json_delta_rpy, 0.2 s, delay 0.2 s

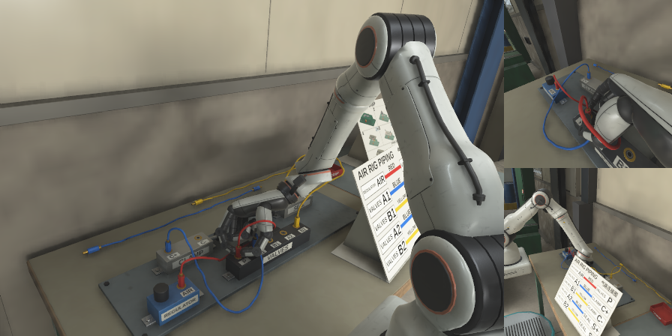R 538 -41 55, -28 54 -79, 87 49 3, 0, tips 27 51 155, 26 81 158, 9 64 89, -15 61 80, -31 59 72. Base. Camera 3 441 627, 66 -63 -42, -67 -74 5

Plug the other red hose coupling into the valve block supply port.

{"arm": {"position": {"x": -0.1, "y": 0.0, "z": -1.1}, "grip": 0.05, "thumb": {"thumb_x": -2.7, "thumb_y": -26.1, "thumb_z": 8.8}, "index": {"index_x": -4.2, "index_y": 27.0, "index_z": 8.7}, "middle": {"middle_x": 0.0, "middle_y": -2.4, "middle_z": 9.9}, "ring": {"ring_x": 1.1, "ring_y": -4.3, "ring_z": 8.5}, "little": {"little_x": 0.1, "little_y": -2.2, "little_z": 8.4}}}
